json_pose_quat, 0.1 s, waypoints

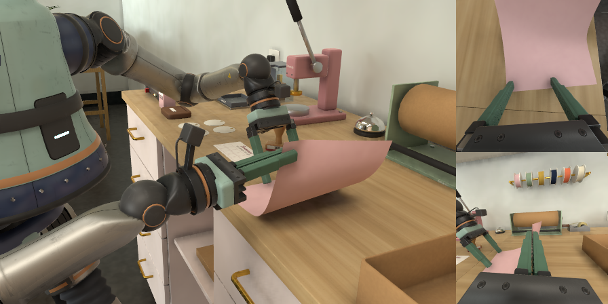R 520 59 1010, 62 77 13, 78 -61 -15, 2. L 472 254 895, 41 -32 -86, -61 -79 0, 80. Camera 658 -540 1239, -34 87 -35, 93 37 1
{"right": {"position": [0.520, 0.059, 1.010], "rotation": [0.374, -0.616, -0.239, -0.651], "gripper": 0.002}, "left": {"position": [0.472, 0.254, 0.895], "rotation": [0.088, 0.911, -0.313, 0.253], "gripper": 0.080}}

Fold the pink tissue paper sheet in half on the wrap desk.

{"right": {"position": [0.512, 0.078, 1.014], "rotation": [0.335, -0.588, -0.308, -0.669], "gripper": 0.001}, "left": {"position": [0.476, 0.263, 0.890], "rotation": [0.082, 0.916, -0.306, 0.245]}}
